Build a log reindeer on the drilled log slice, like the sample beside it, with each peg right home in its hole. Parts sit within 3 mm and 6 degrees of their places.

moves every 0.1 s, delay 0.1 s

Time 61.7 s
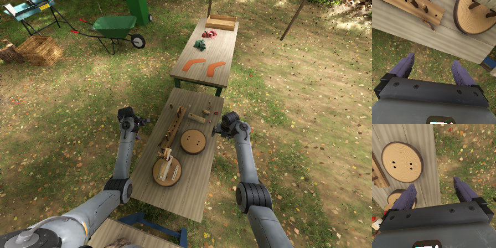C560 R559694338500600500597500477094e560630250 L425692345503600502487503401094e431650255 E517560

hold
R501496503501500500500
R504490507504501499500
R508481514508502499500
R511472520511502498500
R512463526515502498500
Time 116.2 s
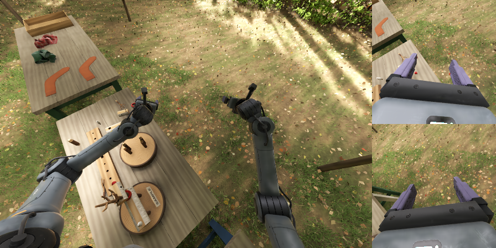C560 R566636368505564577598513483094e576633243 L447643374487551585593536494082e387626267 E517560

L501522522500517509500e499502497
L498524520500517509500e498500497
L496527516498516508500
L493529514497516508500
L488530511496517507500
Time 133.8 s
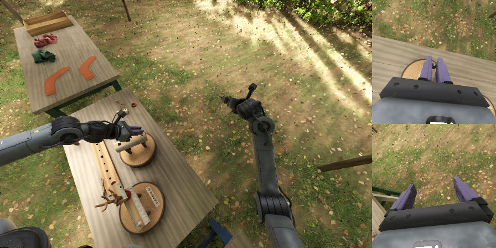C560 R566636368505564577598513483094e576632243 L442651327548577542566500425015e355572251 E517560

L500501500
hold
hold
L500501500
L500503500
L500506500
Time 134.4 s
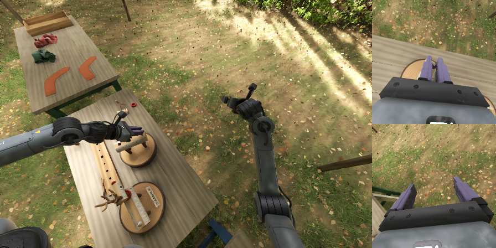C560 R566636368505564577598513483094e576632243 L442652326548577542566500425015e355572251 E517560

L500508500
L500508500
L500507500
L500506500
L500506500
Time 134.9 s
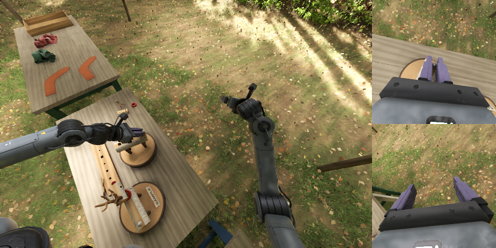C560 R566636368505564577598513483094e576632243 L442656326548577542566500425015e355574252 E517560

L500506500
L500506500
L500505500
L500504500
hold
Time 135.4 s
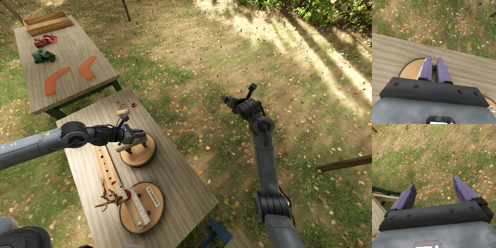C560 R566636368505564577598513483094e576632243 L442659327548577543566500425015e355575253 E517560

hold
hold
L500501499500500501533
hold
L500500500
hold
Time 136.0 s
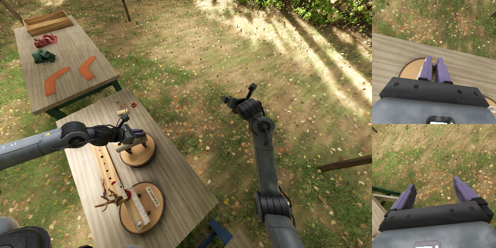C560 R566636368505564577598513483094e576632243 L442659327548577543566500425029e355575253 E517560

L499496499
L498491498
L495482496
L492474496500499500500
L488472497500496500500
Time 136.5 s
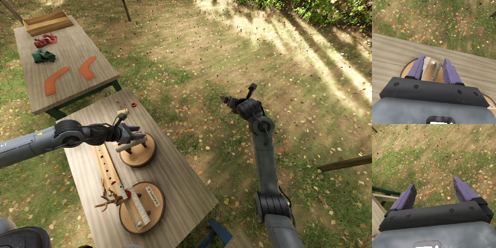C560 R566636368505564577598513483094e576632243 L440651325547577543567501425048e354570249 E517560

L483476498500492500500
L476486500501488500500
L471495503501485500500
L468502504501482500500
L468504503501481500500
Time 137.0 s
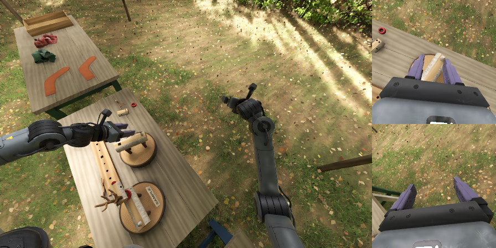C560 R566636368505564577598513483094e576632243 L426645325535576554583501444048e352562239 E517560

L467505503501482500500
L467506503501482501500
L467506503501481501500
L467506503501481500500
L467507502502482500500e499499493
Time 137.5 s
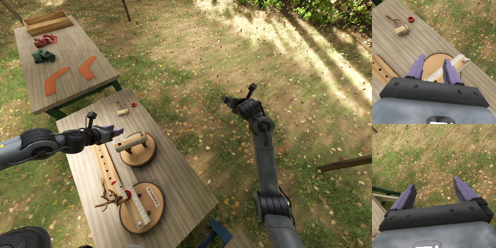C560 R566636368505564577598513483094e576632243 L408648327514575564597502476048e352558234 E517560

L467507502501482501500
L467506502501482501500
L467507502501481501500
L467508501501481501500
L468508501501482500500
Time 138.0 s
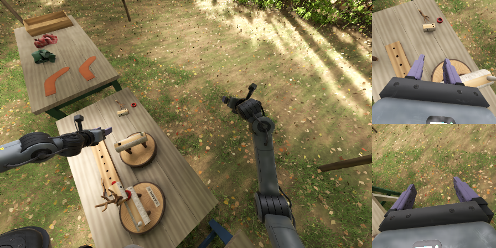C560 R566636368505564577598513483094e576633243 L389652328490574567599504511048e352558234 E517560

L467508501501482500500
L467508501501482501500
L467508500501481501500
L467508500501481500500
L467509500501482500500
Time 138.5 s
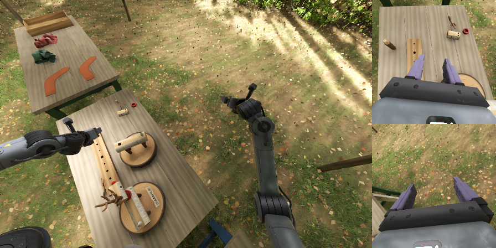C560 R566636368505564577598513483094e576632243 L371657328467573560589503545048e352561237 E517560

L467509500501482501500
L467510500501481501500
L469510500501481501500
L468510499501482501500
L468510499501482500500
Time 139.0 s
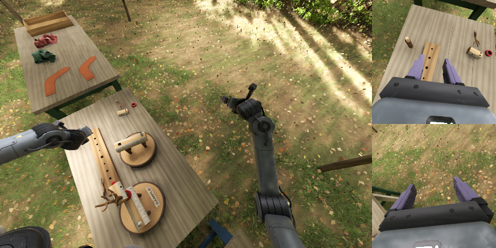C560 R566636368505564577598513483094e576632243 L353662327447571547568503573048e352567244 E517560

L468510499501481500500
L469510499501481500500
L469511499501482501500
L469512498500482501500
L469513498500482500500
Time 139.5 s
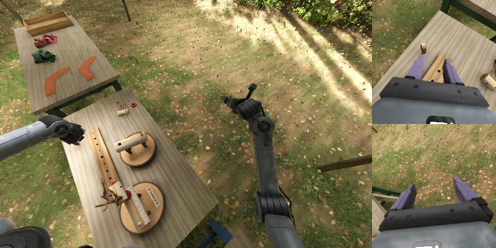C560 R566636368505564577598513483094e576632243 L335668327434570527539501592048e355575252 E517560

L470513498501482500500
L473516498501484501500
L478518499501487501500
L486515499501491500500
L493511499500496500500
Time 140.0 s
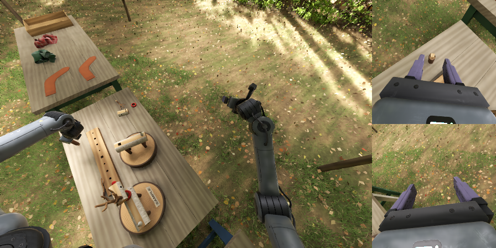C560 R566636368505564577598513483094e576632243 L322677326429570509512500599048e359583260 E517560

L498506500
hold
hold
hold
L497503500500499500500
L495508501500498500500
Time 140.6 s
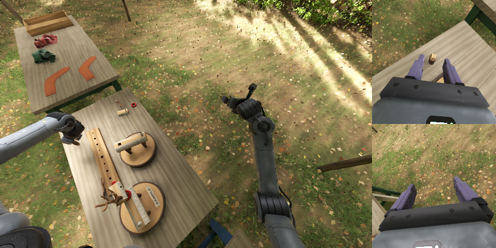C560 R566636368505564577598513483094e576632243 L322678326429570508511500599048e360585261 E517560

L492515501500497500500
L489521501500496500500
L488523501500497500500e510513512
L489522501501497500500
L491517501
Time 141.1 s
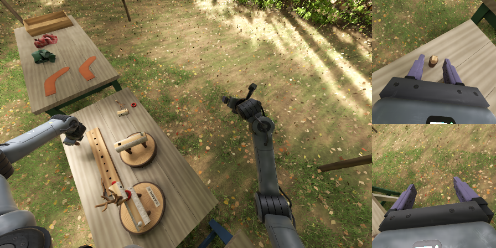C560 R566636368505564577598513483094e576632243 L316688326428570504505500600048e365591267 E517560

L493513500500499501500
L496508500
L498504501500500500500
hold
hold
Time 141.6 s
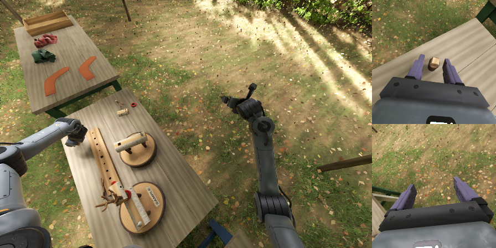C560 R566636368505564577598513483094e576632243 L313693327428569503504500600048e367594268 E517560

hold
L500500500500500500460
L500500500500500500460
L500500500500500500460
hold
L500500499500500500461
hold
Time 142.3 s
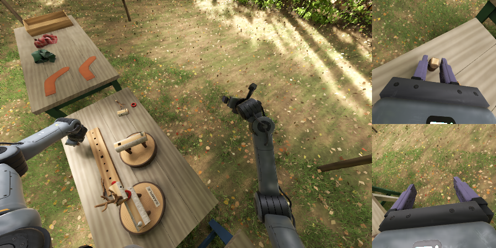C560 R566636368505564577598513483094e576632243 L314693326428569503504500600023e367594268 E517560

L500500500
hold
L500499500
L500495500
L500488500
L500479501
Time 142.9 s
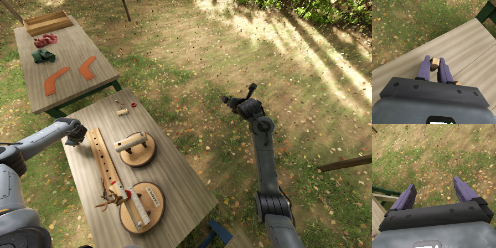C560 R566636368505564577598513483094e576632243 L314692326428569503504500600022e366593267 E517560

L499469501
L499460500
L499453500
L500449500
L500448500
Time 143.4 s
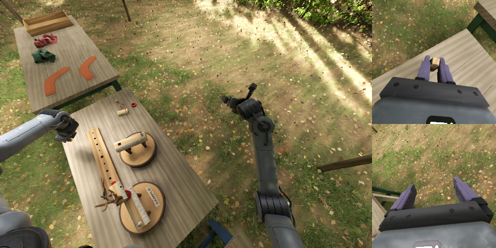C560 R566636368505564577598513483094e576632243 L314671326428569503504499600022e359581261 E517560

L500450500
L500458500
L500472500
L500485500
L500494500
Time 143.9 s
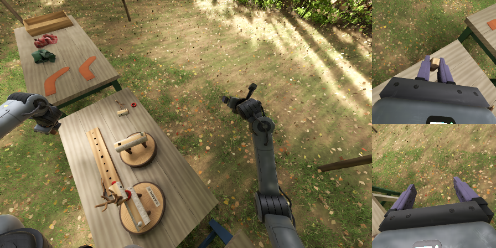C560 R566636368505564577598513483094e576632243 L314649326428569503504500600022e357575256 E517560

hold
hold
hold
B503497500
B509493501
B516489502
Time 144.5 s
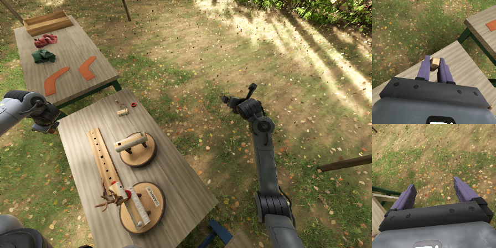C560 R565636367505564577598513483094e577632244 L313648326428569503504500600022e358575257 E517560

B522484502
B527479502
B533475502
B538471503
B542468504
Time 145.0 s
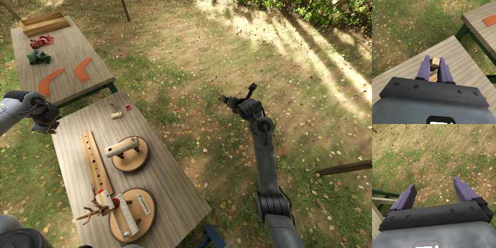C560 R566636367505564577598513483094e578632245 L314648326428569503504500600022e359575258 E517560

B546466504
B550463504
B552461504
B554460505
L500500500 B556459505
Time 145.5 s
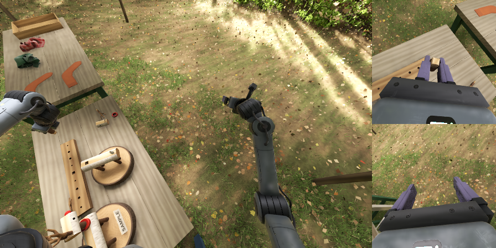C560 R566636368505564577598513483094e579632246 L314649326428569503504500600022e360575258 E517560

B556458505
B556458504
B555459504
B553460504
B551462505
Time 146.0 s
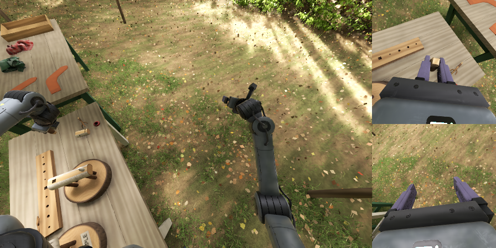C560 R566636368505564577598513483094e579632246 L314649326428569503504500600022e359575258 E517560

B548464504
B544467504
B539470503
B535474503
B530478503
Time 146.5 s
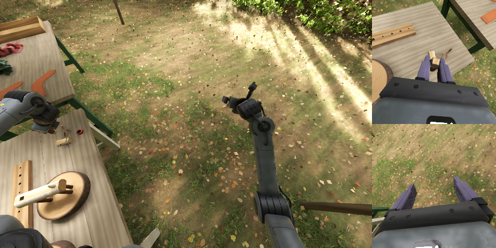C560 R566636368505564577598513483094e577632245 L314649326428569503504500600022e358575257 E517560

B524482502
B518486501
B512491501
B505496501
hold
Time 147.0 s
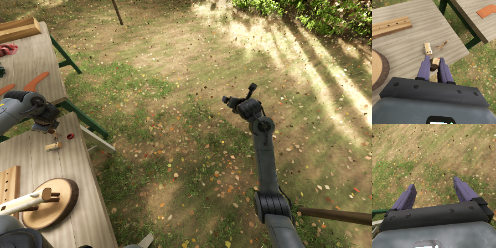C560 R566636368505564577598513483094e576632243 L314649326428569503504500600022e357575256 E517560

hold
hold
hold
hold
hold
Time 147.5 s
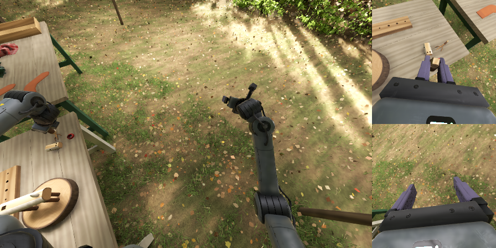C560 R566636368505564577598513483094e576632243 L314649326428569503504500600022e357575256 E517560

hold
R500502500 L500502500
R500507500e500508500 L500508500e500508500
R500515500e500516500 L500515500e500516500
R500521500e500521500 L500520500e500520500
